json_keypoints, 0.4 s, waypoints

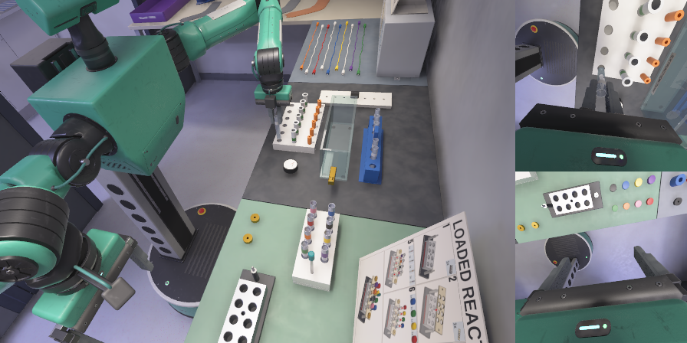R 381 -480 322, 0 0 -100, 0 -100 0, 110. L 427 205 126, 0 -1 -100, 100 0 0, 15. Base. Camera 680 -546 748, -30 61 -74, 95 28 -15
{"right": {"points": [381.5, -479.6, 441.5, 381.3, -414.5, 321.6, 381.2, -544.5, 321.5]}, "left": {"points": [426.8, 206.3, 246.1, 444.5, 205.3, 126.2, 409.4, 205.4, 126.1]}, "base": [0.0, 0.0, 0.000]}

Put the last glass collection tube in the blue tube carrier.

{"right": {"points": [381.3, -480.0, 440.9, 381.0, -414.6, 321.0, 381.1, -544.6, 320.7]}, "left": {"points": [466.5, 193.3, 324.7, 482.1, 192.4, 204.7, 450.9, 192.5, 204.8]}}
